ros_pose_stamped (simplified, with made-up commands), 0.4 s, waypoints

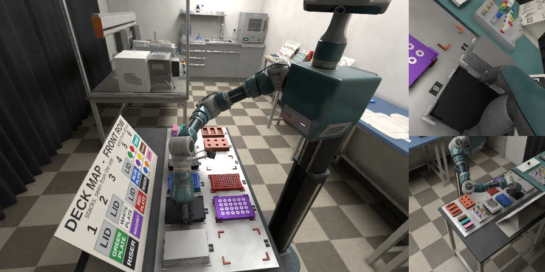R 499 64 25, 0 0 -100, 18 98 0, 87, tips 14 -5 125, 24 99 125, 7 96 125, -10 41 58, -21 40 53. Base. Camera 595 481 613, -27 -79 -55, -96 29 5
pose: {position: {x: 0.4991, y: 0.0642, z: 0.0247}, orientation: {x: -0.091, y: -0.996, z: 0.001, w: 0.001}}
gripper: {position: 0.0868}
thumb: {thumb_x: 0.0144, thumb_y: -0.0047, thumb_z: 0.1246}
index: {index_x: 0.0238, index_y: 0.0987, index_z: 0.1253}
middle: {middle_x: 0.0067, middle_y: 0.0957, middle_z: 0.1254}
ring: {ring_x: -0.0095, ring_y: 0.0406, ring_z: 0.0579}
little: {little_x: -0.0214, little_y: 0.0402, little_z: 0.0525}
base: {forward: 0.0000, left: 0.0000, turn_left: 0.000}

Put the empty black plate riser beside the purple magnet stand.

pose: {position: {x: 0.4856, y: 0.0794, z: 0.0753}, orientation: {x: -0.090, y: -0.996, z: -0.001, w: 0.000}}
gripper: {position: 0.0720}
thumb: {thumb_x: 0.0157, thumb_y: 0.0308, thumb_z: 0.1251}
index: {index_x: 0.0226, index_y: 0.0801, index_z: 0.1273}
middle: {middle_x: 0.0064, middle_y: 0.0812, middle_z: 0.1244}
ring: {ring_x: -0.0101, ring_y: 0.0411, ring_z: 0.0573}
little: {little_x: -0.0215, little_y: 0.0416, little_z: 0.0512}
